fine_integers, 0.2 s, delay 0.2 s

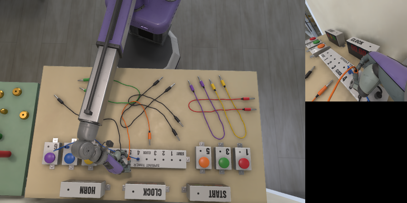R 767 301 88, -51 36 -78, 72 68 -16, 0, tips 18 36 105, 19 58 104, 7 33 70, -8 28 63, -17 31 56. Base. Camera 718 388 1120, -21 -9 -97, -38 92 0
76691,30085,8791,-10393,-22508,-1538,0,1781,3572,10468,1913,5833,10363,685,3256,6982,-782,2843,6303,-1692,3126,5564,0,0,0

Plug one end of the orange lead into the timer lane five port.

76779,30069,7972,-10410,-22406,-1412,0,1903,5071,9474,2190,4428,9459,683,3190,6990,-863,2894,6268,-1608,3128,5665,0,0,0
